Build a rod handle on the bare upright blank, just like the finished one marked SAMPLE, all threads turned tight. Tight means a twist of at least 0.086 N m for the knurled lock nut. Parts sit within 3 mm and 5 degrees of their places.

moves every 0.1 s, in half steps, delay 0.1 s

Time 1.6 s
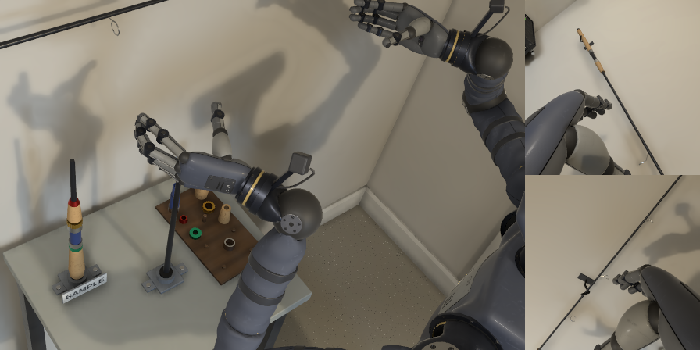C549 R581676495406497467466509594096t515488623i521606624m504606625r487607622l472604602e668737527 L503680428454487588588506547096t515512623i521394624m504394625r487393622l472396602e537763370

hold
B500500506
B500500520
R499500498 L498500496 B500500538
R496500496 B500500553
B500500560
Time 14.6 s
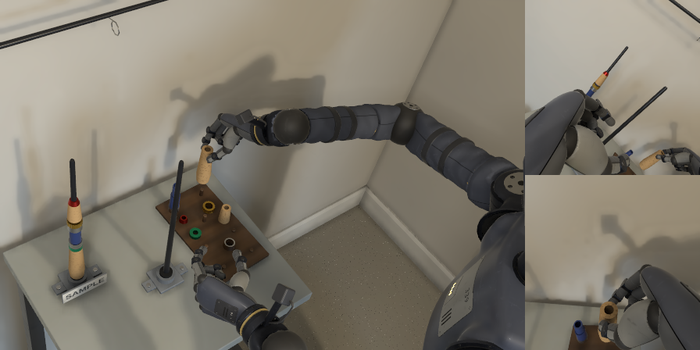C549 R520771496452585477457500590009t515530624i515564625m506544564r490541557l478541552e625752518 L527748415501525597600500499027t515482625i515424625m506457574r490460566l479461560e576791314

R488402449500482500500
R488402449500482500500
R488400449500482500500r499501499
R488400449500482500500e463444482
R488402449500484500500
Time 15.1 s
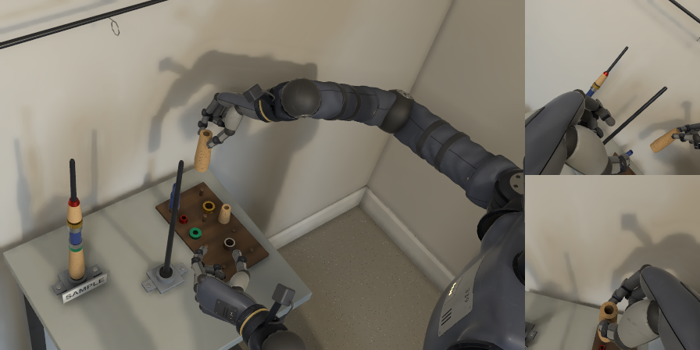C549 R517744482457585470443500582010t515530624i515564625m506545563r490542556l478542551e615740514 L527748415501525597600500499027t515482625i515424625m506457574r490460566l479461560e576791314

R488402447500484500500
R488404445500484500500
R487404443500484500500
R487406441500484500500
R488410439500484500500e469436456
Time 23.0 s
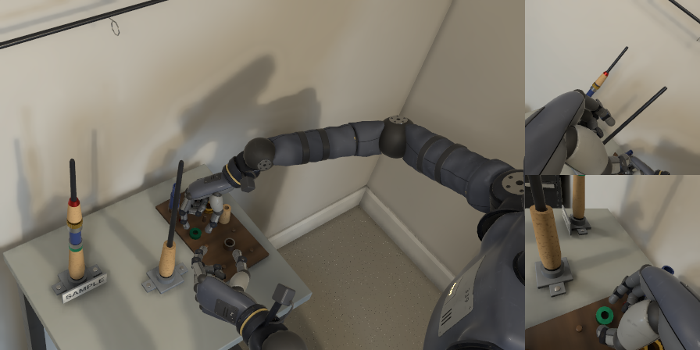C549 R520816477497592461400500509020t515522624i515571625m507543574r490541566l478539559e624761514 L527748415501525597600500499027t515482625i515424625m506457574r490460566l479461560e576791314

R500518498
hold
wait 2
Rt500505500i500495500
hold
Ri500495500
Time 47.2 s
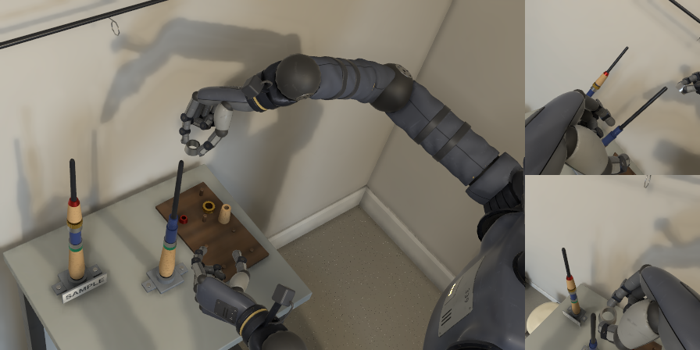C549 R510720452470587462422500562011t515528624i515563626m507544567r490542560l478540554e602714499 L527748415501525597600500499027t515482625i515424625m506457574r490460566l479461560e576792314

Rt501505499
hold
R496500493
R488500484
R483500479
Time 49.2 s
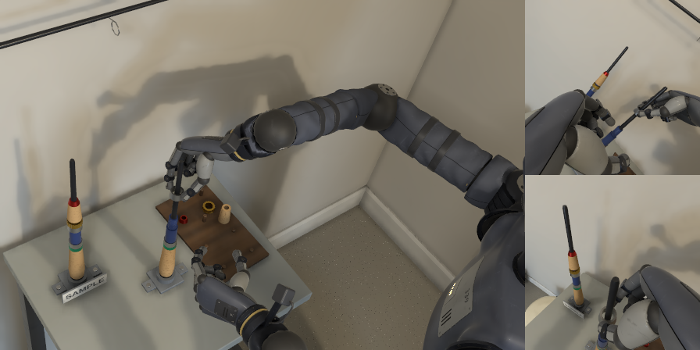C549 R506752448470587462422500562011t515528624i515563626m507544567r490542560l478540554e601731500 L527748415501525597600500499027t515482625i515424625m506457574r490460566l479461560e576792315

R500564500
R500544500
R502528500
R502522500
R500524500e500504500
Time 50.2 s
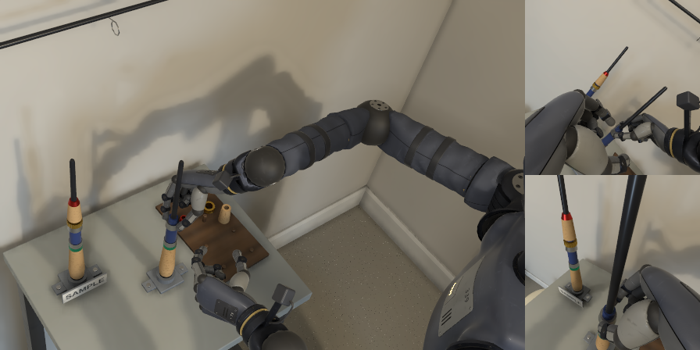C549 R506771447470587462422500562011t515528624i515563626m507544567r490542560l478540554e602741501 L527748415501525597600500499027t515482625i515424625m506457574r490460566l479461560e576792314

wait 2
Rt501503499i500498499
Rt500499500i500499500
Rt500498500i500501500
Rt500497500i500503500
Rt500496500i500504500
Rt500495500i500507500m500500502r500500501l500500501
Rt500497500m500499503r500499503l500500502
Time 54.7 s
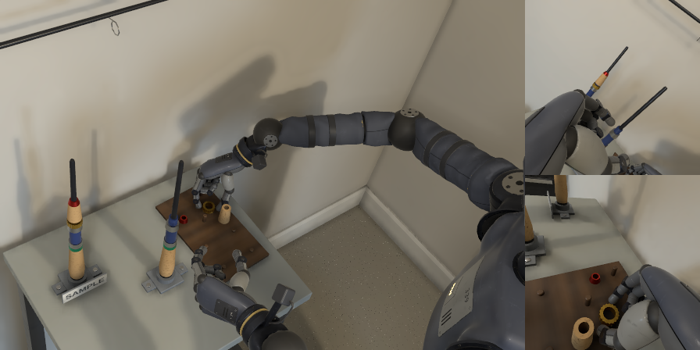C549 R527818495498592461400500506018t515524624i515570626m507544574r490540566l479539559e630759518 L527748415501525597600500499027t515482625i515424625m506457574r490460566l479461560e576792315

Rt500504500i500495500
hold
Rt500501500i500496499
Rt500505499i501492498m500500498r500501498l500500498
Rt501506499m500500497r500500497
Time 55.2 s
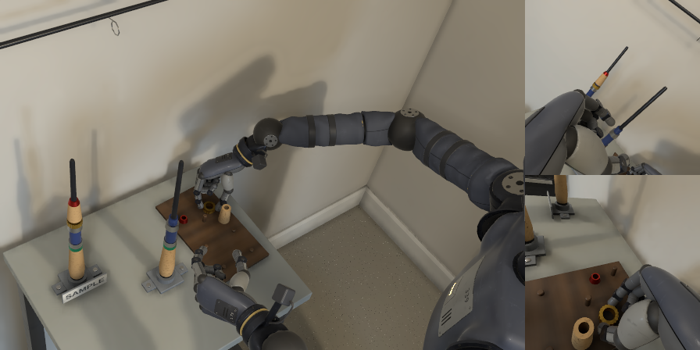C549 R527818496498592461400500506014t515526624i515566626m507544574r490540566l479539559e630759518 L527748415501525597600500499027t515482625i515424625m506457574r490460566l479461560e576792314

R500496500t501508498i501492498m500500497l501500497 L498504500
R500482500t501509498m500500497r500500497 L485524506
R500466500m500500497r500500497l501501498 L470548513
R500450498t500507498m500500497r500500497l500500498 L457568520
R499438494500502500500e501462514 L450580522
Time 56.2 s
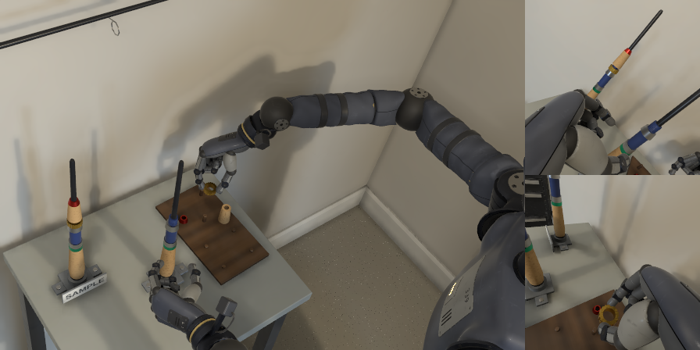C549 R523788487493592462402500518013t514526624i515565625m507544565r490541559l479541553e629744522 L507779427501525597600500499027t515482625i515424625m506457574r490460566l479461560e580797322

R486402456500520500500e474450494 L488518554
R486400456500520500500e471446490 L497502533
R485400454500518500500 L500500510
R485400454500518500500
R485400454500518500500
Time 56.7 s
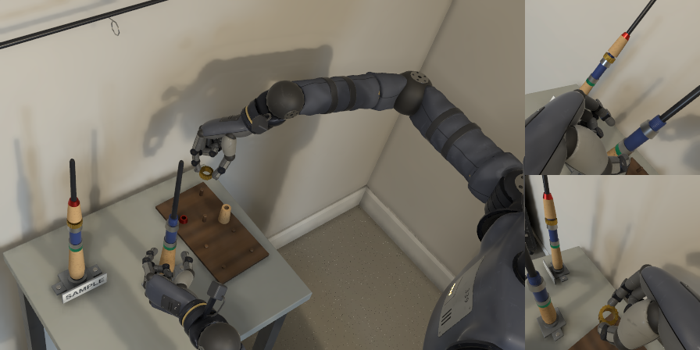C549 R519761475486592464407500536013t514526624i515565625m507544565r490541558l478541552e621731519 L506782434501525597600500499027t515482625i515424625m506457574r490460566l479461560e579799330

R485404454500516500500
R484404455500516500500e459442464
R483404451500518498500e460436458
R482406447500518500500e458436450
R482412447500520500500e461440445
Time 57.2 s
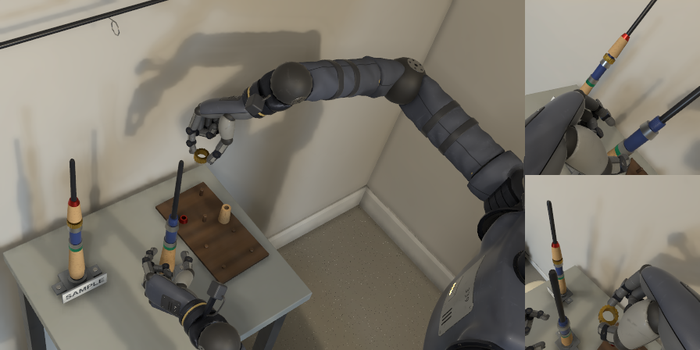C549 R514735462480592466414500551013t514526624i515565625m507544565r490541558l478541552e610716509 L506782434501525597600500499027t515482625i515424625m506457574r490460566l479461560e579799330

R482420449500520500500
R485436454500516500500
R488454466500512500500
R494476483500508500500
R499492494
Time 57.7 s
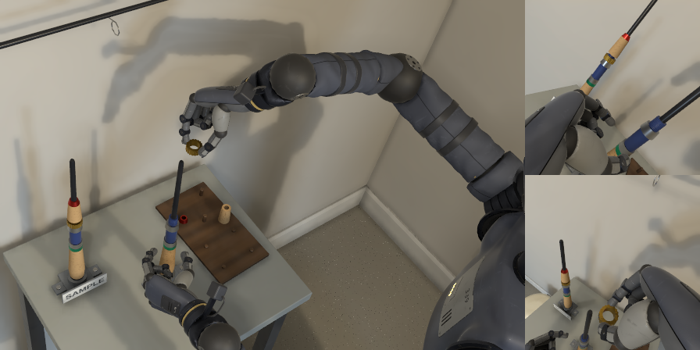C549 R510720452476592469421501562013t514526624i515565625m507544565r490541558l478541552e603706497 L506782434501525597600500499027t515482625i515424625m506457574r490460566l479461560e579799330

hold
hold
R491500490 L501500512
R481500482 L501500522
R481502478 L500502527
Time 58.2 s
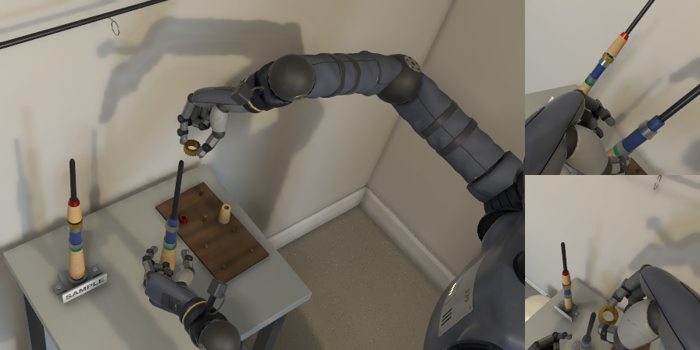C549 R509719450476592469422500562013t514526624i515565625m507544565r490541558l478541552e602705495 L506782436501525597600500499027t515482625i515424625m506457574r490460566l479461560e579799331

R484504483 L500502527
R491506490 L500500529
R497510495500500502500 L500500527
R500514498 L502500526
R500516500 L501500522
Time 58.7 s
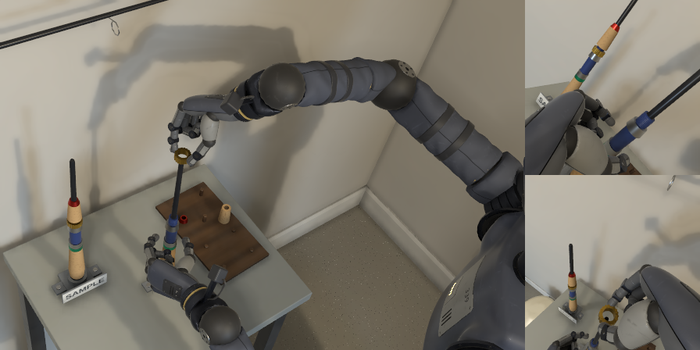C549 R506722447476592469422500562013t514526624i515565625m507544565r490541558l478541552e599705491 L506782443501525597600500499027t515482625i515424625m506457574r490460566l479461560e578800338

R500518500t502508498m499500499r500501500 L501502514
R500522500
R500534500e502512510 L500500500
R500548500e503518512 Le492496494
R500566502e502530516
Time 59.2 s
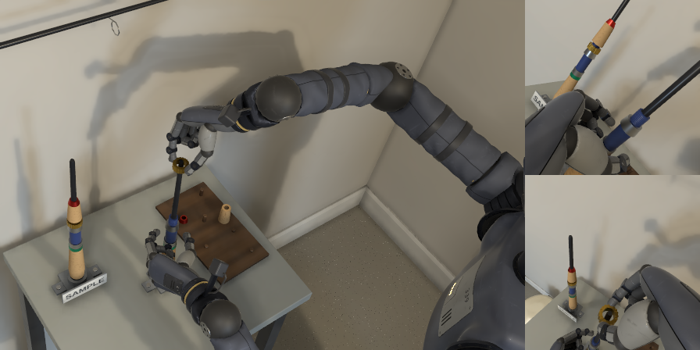C549 R506729447475592469422500562013t516526624i515565625m506544564r490542558l478541552e599708493 L506782446501525597600500499027t515482625i515424625m506457574r490460566l479461560e578801341

R500582502
R500590500
R500590500
R502582500
R502574500e502532510
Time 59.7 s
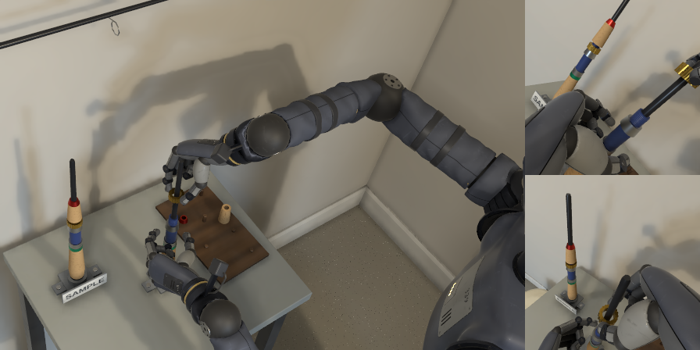C549 R506753447475592469422500562013t516526624i515565625m506544564r490542558l478541552e600722498 L506782446501525597600500499027t515482625i515424625m506457574r490460566l479461560e578800341

R500556500
R500540500
R500526500
R500520500
R500518500
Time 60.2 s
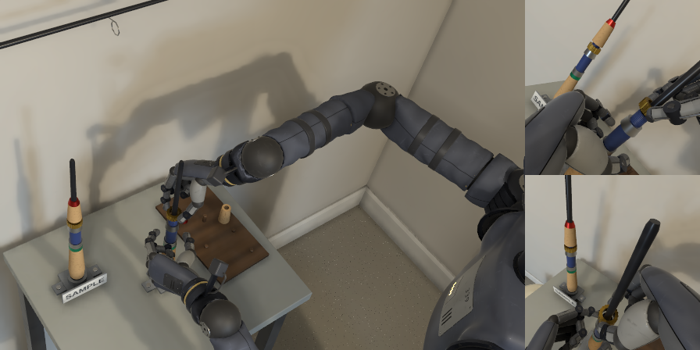C549 R506764447475592469422500562013t516526624i515565625m506544564r490542558l478541552e600726499 L506782446501525597600500499027t515482625i515424625m506457574r490460566l479461560e578800340

R502520500
hold
R500504500
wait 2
Rt500504499i501496499 Lt500493500i500505500
Rt500499500i500499500
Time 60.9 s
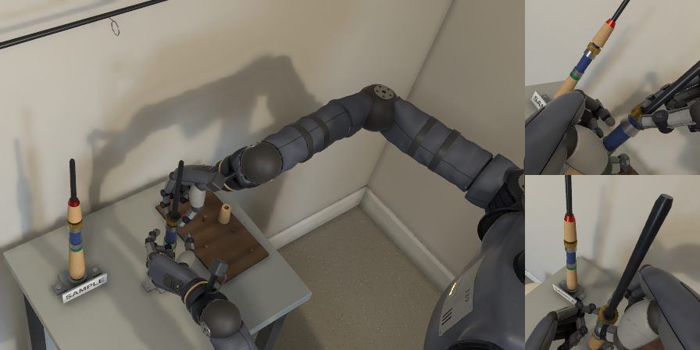C549 R506767447475592469422500562013t516527624i515565625m506544564r490542558l478541552e600728499 L506782446501525597600500499027t515482625i515424625m506457574r490460566l479461560e578800340

Rt500498500i500501500 Lt500494500i500505500
Rt500498500i500503500 Lt500495500i500505500
Rt500497500i500504500 Lt500496500i500505500
Lt500496500i500505500
Rt500499500i500503500m500500502r500500502l500499502 Lt500495500i500505500
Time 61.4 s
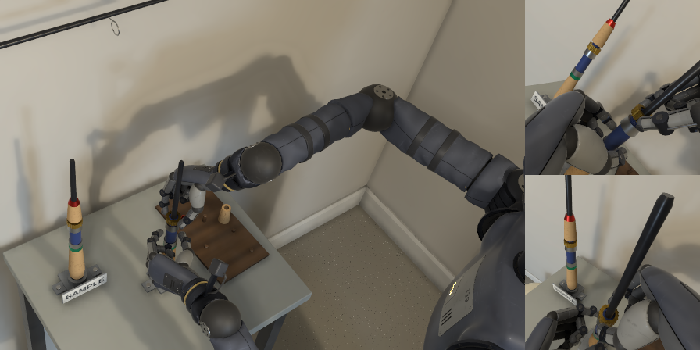C549 R506767447476592469422500562017t515524624i515568626m506544564r490542558l478541552e600728499 L506782446501525597600500499014t515473625i515431625m506457574r490460566l479461560e578800340

Rt500501500i500501500m500500506r500500504l500500503 Lt500495500i500505500
Rm500500506l500498505 Lt500495500i500505500
Rm500501504r500500503l500500503 Lt501492498i501507498
Rm500500502l500500502 Lt502477491i503522491m500500497r500500497l500500498
Rm500500502r500500502l500500502 Lt505463482i507535482l501500497
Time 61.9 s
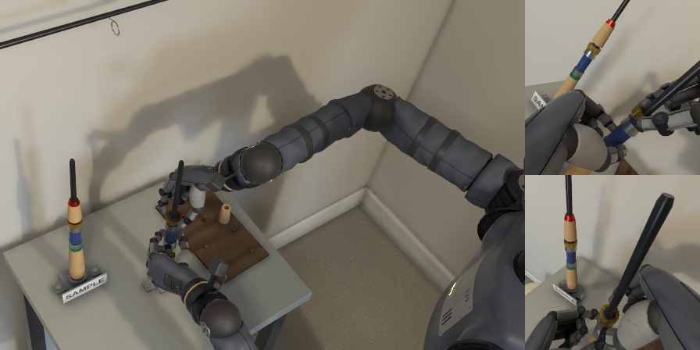C549 R506767447475592469422500562019t516523624i515571626m506544570r490542562l478540557e600728499 L506782446501525597600500499008t515469625i515436626m506457574r490460566l479461560e578800340

R506502499497500503500m500500502 Lt505459478i508538478m500500497r500500497
R515504494488500509500m500500502r500500502 L500502500i508538478m500500497r500500497l501499497
R525506502481500515500m500500502r500499501l501499501 Lm500500497r500500497
R537506516479500515500 Lm500500497r500500497l500500498
R521504528479500515500i500497499m500500501r500499501e546526547 Lm500500497r500500497l500500498
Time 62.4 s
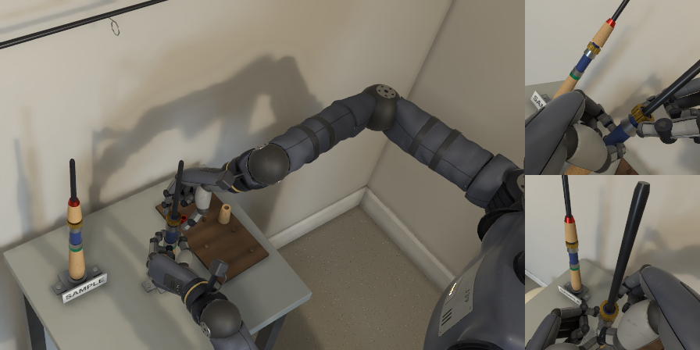C549 R509767447470588462422500562020t516523624i515573626m506544573r490542565l478539559e603731504 L506782446501525597600500499005t515467624i516438625m506456570r490460561l479460555e578800341

R484504537481500517500i500496499e531522530
R463504525481500515500r500499501 Lm500500497r500499498l500499498
R471504490479500515500i499500500
R479502470484500512500i500500501 Lm500500497r500499498l500499498
R474502469493500506500i500500501
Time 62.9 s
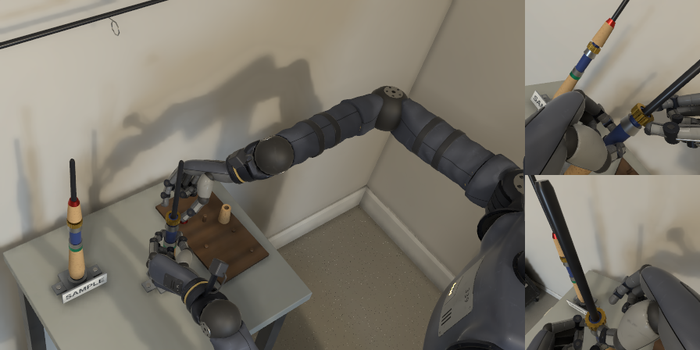C549 R506768450457572446422500562021t513521624i515570625m506544574r490540566l479539560e610740509 L506782446501525597600500499005t516467624i516437625m506456565r490459558l479459552e578800341

R485502471498500502500i500499500
R516500470t502505500 Li508539478m500499499r499498499
R532500480t501503500i500500499
R525500509t500501500e516496517
R522502526t499499500
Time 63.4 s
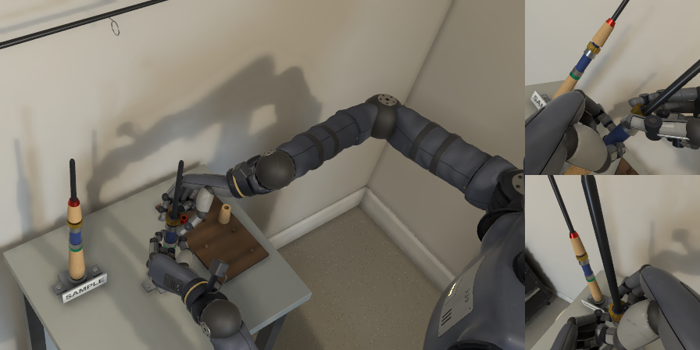C549 R507768444456571445422500562018t516524624i515571626m506544574r490540566l479539560e608742508 L506782446501525597600500499005t515467624i515437625m506455563r490458556l478459551e578800341

R531502530i500496500
R519500530
R481500535i500494499
R460500521i500498500
R468500485
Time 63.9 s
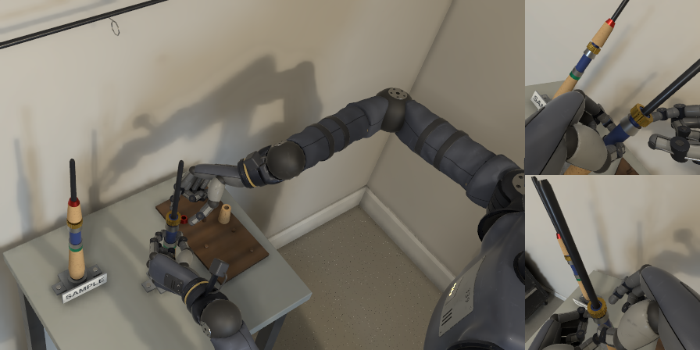C549 R510768452456571445422500562019t515523624i515570625m506544574r490540566l479539560e614741513 L506782446501525597600500499005t515467624i515437625m506455563r490457556l478459551e578800341

R478500466i500501500e471498474
R474502469e471494474
R486502474t503503500
R516500472t503504500
R532498480t501503500
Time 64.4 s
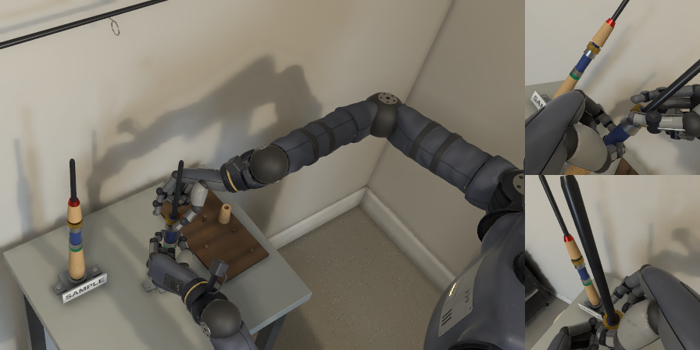C549 R503768446456571445422500562021t514521625i515570625m506544574r490540566l479539560e608740507 L506783446501525597600500499005t516467624i515437625m506455563r490457556l478459551e578800341

R527500508t500501500
R522502526t499500500
R531502530
R519502530i499495500
R481502535i500494500e508490508
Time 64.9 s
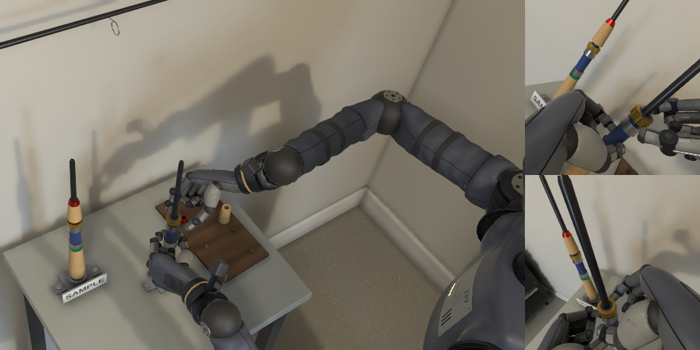C549 R512768449456571445422500562020t515524625i515573626m506544574r490540566l479539560e614742513 L506782446501525597600500499005t515467624i515437625m506455563r490457556l478459551e578800341

R460502521i500498500
R468500487
R478500466
R473500469
R486502473t503503500
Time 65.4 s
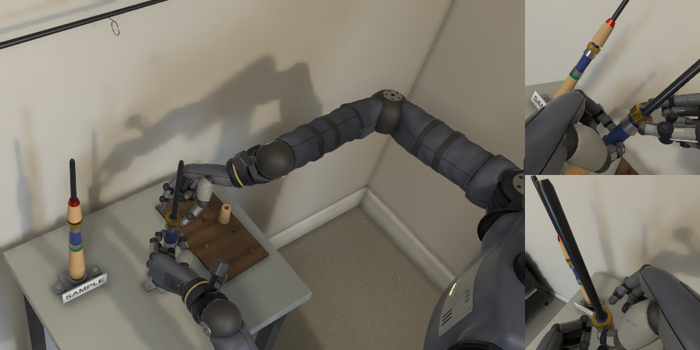C549 R505768448457571444421500562022t513520625i515570626m506544574r490540566l479539560e608741508 L506782446501525597600500499005t515467624i515437625m506455563r490457556l478459551e578800341

R516500472t502504499
R534500480
R527500508
R520502526t500499500e524494523
R531502530
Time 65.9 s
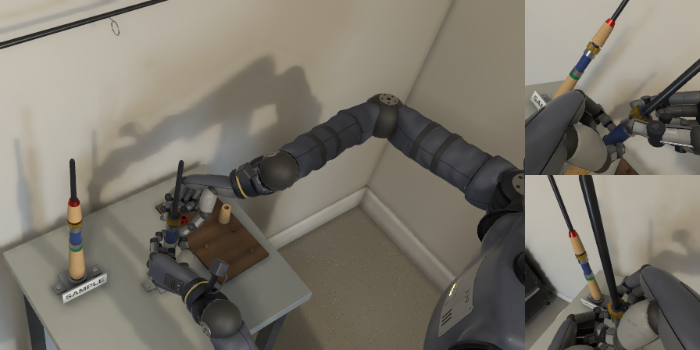C549 R508768444456571445422500562020t516524624i515574626m506544574r490540566l479539560e609742509 L506782446501525597600500499005t515467624i515437625m506455563r490457556l478459551e578800341

R521500530i500495499
R484502537i500494498
R460502521i500498499
R466500485
R476500466i500501501
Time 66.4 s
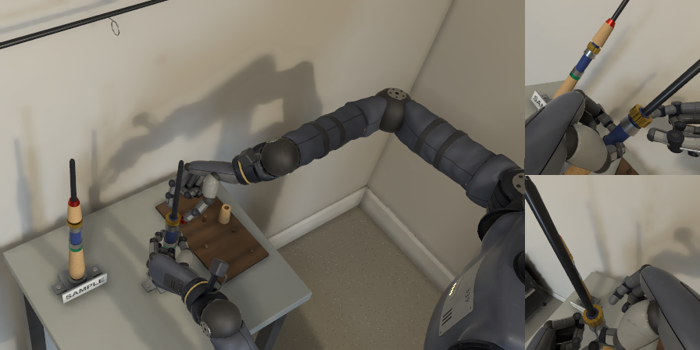C549 R507769453456571445422500562018t515523624i515569625m506544574r490540566l479539560e613741512 L506782446501525597600500499005t515467624i515437625m506455563r490457556l478459551e578800341

R475500471t501502500e471496474
R486502474t502504500e479496480
R516500470e495500495
R534500480t501503500
R527500508t500501500
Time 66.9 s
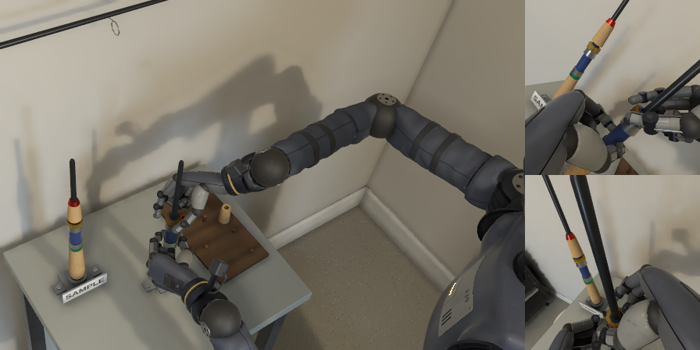C549 R506769444456571445421500562019t515523624i515570626m506544574r490540566l479539560e608741508 L506783446501525597600500499005t515467624i515437625m506455563r490457556l478459551e578800341

R520500526
R531502530t500499500
R519502530i500495499
R482500537i500494499
R460500521i500498499e488490491
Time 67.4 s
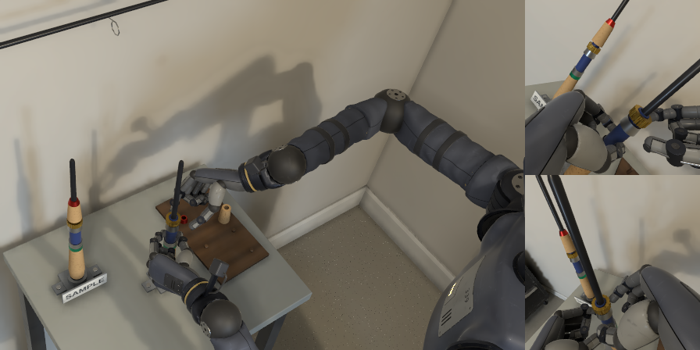C549 R511769451456571445422500562019t515523624i515571625m506544574r490540566l479539560e614741513 L506782446501525597600500499005t515467624i515437625m506455563r490457556l478459551e578800341

R470500484e477492481
R478500466i500501500e471500474
R473502471e471504472
R484502475t502503500e481502482
R518502469t501505499e497504497
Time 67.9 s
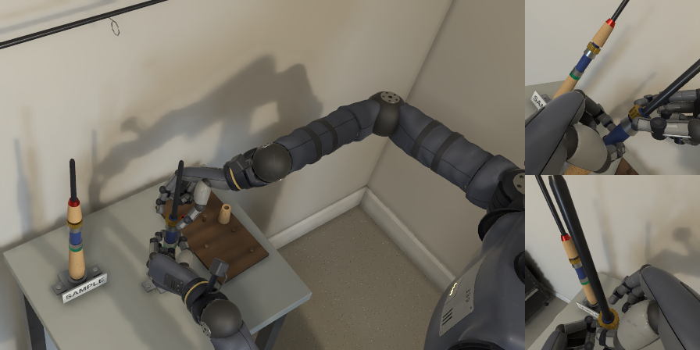C549 R504769448457571444421500562022t514520625i515570625m506544574r490540566l479539560e608741508 L506782446501525597600500499005t515467624i515437625m506455563r490457556l478459551e578800341

R534500480e508500508
R525498509t500501500
R520500526t500499500
R531502530i499496500
R534502521
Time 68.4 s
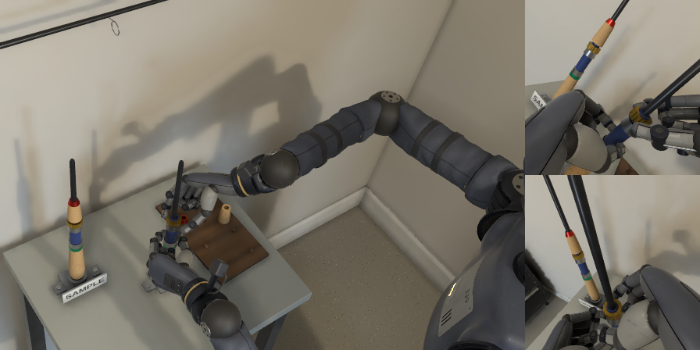C549 R509769446456571445422500562020t515524624i515574626m506544574r490540566l479539560e611741510 L506782446501525597600500499006t515467624i515438625m506455563r490457556l478459551e578800341

R518500508i500494499
Ri500497499
Ri500499500
Ri500501500
R486500511
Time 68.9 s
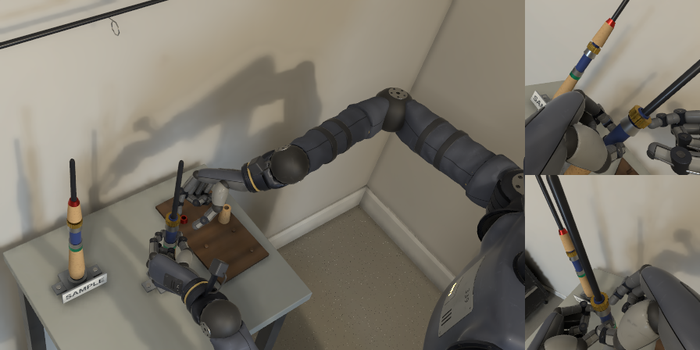C549 R513769449456571445422500562018t515523624i515569625m506544574r490540566l479539560e614741513 L506782446501525597600500499005t515467624i515437625m506455563r490457556l478459551e578800341

R463502529
R457502520
R470500486
R478498466e474496477
R474500467e471494474
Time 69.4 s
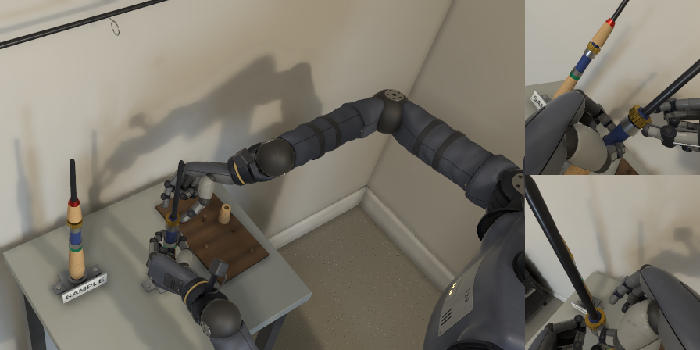C549 R506769451456571444421500562020t514522624i515570625m506544574r490540566l479539560e611741511 L506782446501525597600500499005t515467624i515437625m506455563r490457556l478459551e578800341

R486500473t502504500 Lt504461480l500499500
R516500470
R532500480
R525500509
R522500526t500499500
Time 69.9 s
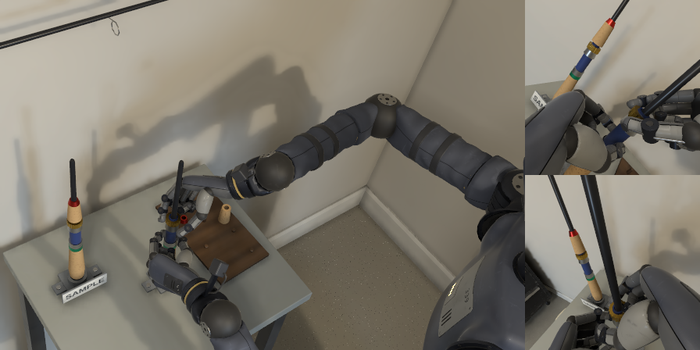C549 R507769444456571445422500562018t515524624i515571625m506544574r490540566l479539560e608741508 L506782446501525597600500499006t515467624i515438625m506455563r490457556l478458551e578800341

R533502529
R521502530i500495500
R482502537i500494499e508490508
R460502521i500498500
R468502485
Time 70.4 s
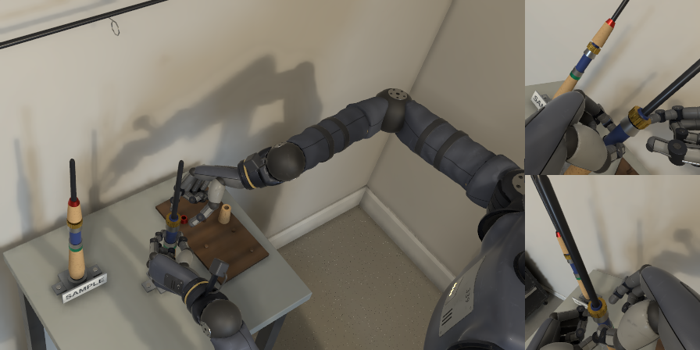C549 R510769452456571445422500562019t515523624i515570625m506544574r490540566l479539560e614741513 L506782446501525597600500499006t515467624i515437625m506455563r490457556l478458551e578800341

R478500466i500501500
R473498471
R486500474t502504500
R516500470t502505500
R534500480
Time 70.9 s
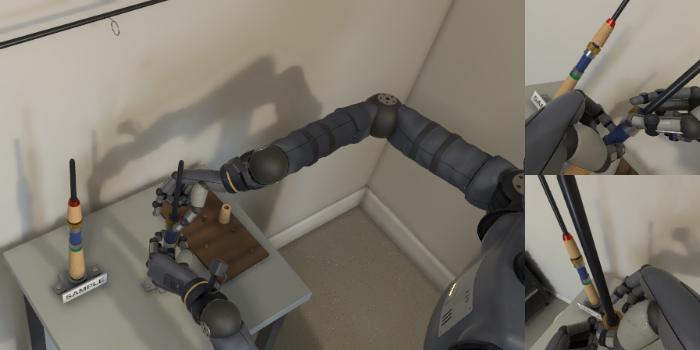C549 R504769445456571445422500562020t515522624i515570625m506544574r490540566l479539560e608741507 L506782446501525597600500499006t515467624i515438625m506455563r490457556l478458551e578800341

R527500508t500501500e516496517
R520502526t500499500
R531502530i500496500
R519500530i500494500
R482502537
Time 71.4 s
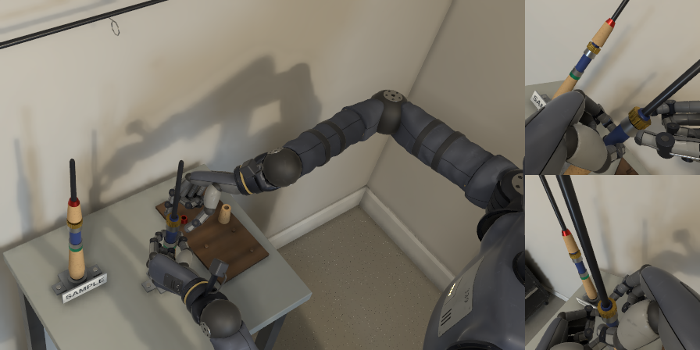C549 R511769448456571445422500562021t515523624i515575626m506544574r490540566l479539560e613741512 L506782446501525597600500499006t515467624i515438625m506455563r490457556l478458551e578800341

R460502521i500498500
R468502487
R478500466i500501500e471498474
R474500469e471494474
R486500473t502504500
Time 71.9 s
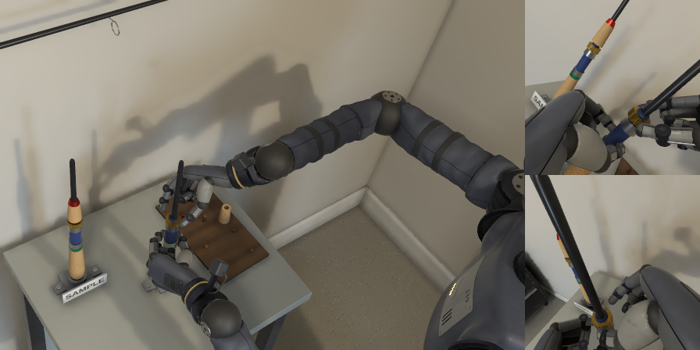C549 R505769448457571444421500562022t514520625i516570626m506544574r490540566l479539560e608740508 L506782446501525597600500499005t515467624i515437625m506455563r490457556l478458551e578800341

R516500470t501505500
R532500480
R525500509t500500499
R522500526t500499500
R531502530i499497499
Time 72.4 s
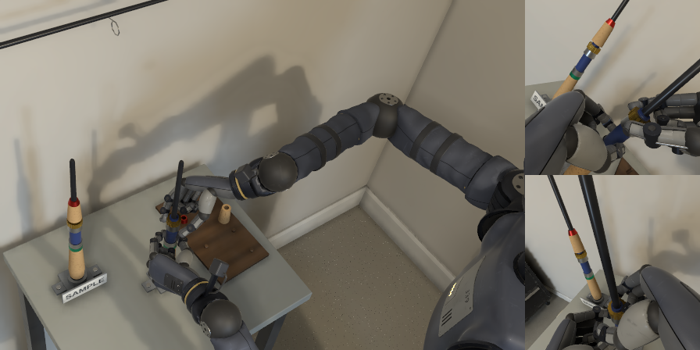C549 R508769444456571445422500562019t515524624i516573626m506544574r490540566l479539560e609741509 L506782446501525597600500499006t515467624i515438625m506455563r490457556l478458551e578800341

R520502532i499495499e526496523
R484502537i500494499e508490508
R462502521
R468502485i500499500
R476498466i500501500
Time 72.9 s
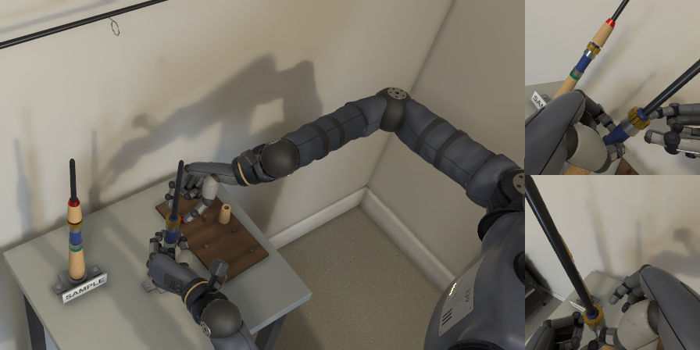C549 R507770453456571445422500562019t515523625i515570625m506544574r490540566l479539560e613740512 L506782446501525597600500499006t515467624i515438625m506455563r490457556l478458551e578800341

R473500471
R486500474t502504499
R518500469t502505499
R534500480
R525500509t500500501e516496517
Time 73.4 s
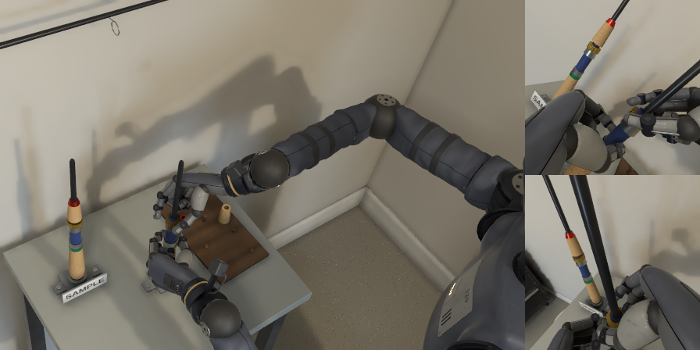C549 R505770444456571445422500562019t515523624i515571625m506544574r490540566l479539560e608741507 L506782446501525597600500499006t515467624i515438625m506455563r490457556l478458551e578800341

R520502526e521492522
R532502532t499499500i499496499
R520500532i500494500
R482500537i500494500
R460502521i500498500
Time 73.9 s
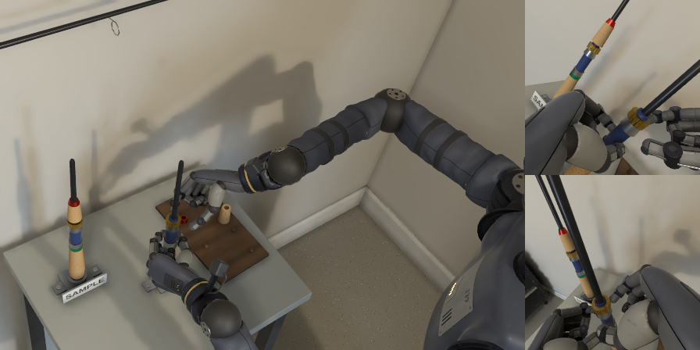C549 R511769451456571445422500562019t515523624i515570626m506544574r490540566l479539560e614741513 L506782446501525597600500499005t515467624i515437625m506455563r490457556l478458551e578800340

R468502485
R478500466i500501500
R474502469t503502500e471496474
R486502474t503504500
R516500470
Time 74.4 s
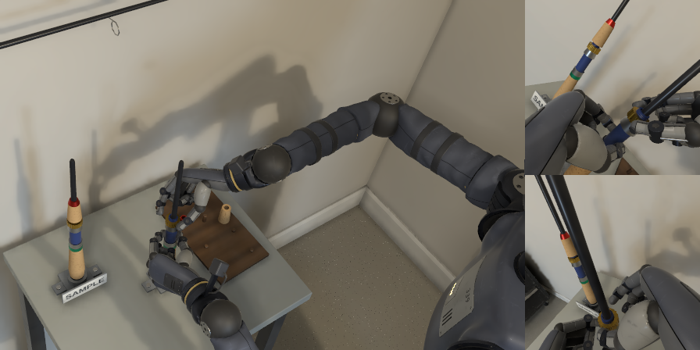C549 R504770448456571444421500562022t514520625i515570626m506544574r490540566l479539560e608741508 L506782446501525597600500499005t515467624i515437625m506455563r490457556l478458551e578800341

R532498480
R525500509
R522502526t500499500
R531502530
R519502530i500495499
